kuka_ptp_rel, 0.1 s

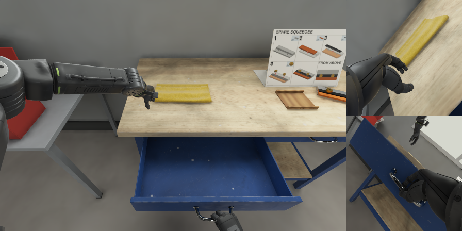R joints 24 60 -112 124 -69 -68 113, 254 -151 770, 45 18 -88, 81 32 48, 0, tips 13 36 103, 19 47 104, 4 36 102, -9 36 47, -18 35 43. L joints 104 25 -124 83 69 -38 63, 647 99 970, 3 -1 -100, -98 21 -3, 36, tips 12 -15 104, 20 -64 106, 5 -64 105, -8 -34 55, -18 -33 50. Torso joints 749. Base. Head 0 46. Camera 136 -2 1420, 70 0 -72, 0 -100 0

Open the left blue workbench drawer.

R: SET_thumb({thumb_x -0.5, thumb_y -1.1, thumb_z 0.2})
R: SET_middle({middle_x -0.1, middle_y 1.5, middle_z 0.0})
L: PTP_REL {A1 -0.01, A2 -0.04, A3 0.01, A4 -0.05, A5 0.03, A6 -0.01, A7 -0.03}
